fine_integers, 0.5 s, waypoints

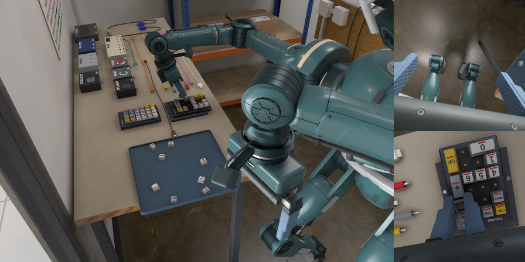R 279 -585 858, -33 10 -94, 25 97 2, 14. L 479 41 1047, 0 0 -100, 0 -100 0, 110. Base. Camera 714 264 1465, -38 -67 -64, -85 53 -4
27855,-58511,85778,-3493,-27757,-853,1388,47917,4111,104715,31414,24,11,11000,0,0,0

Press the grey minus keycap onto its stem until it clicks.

27902,-58621,85312,-3482,-27780,-768,588,47911,4116,104716,31416,23,10,11000,-12,-3,0
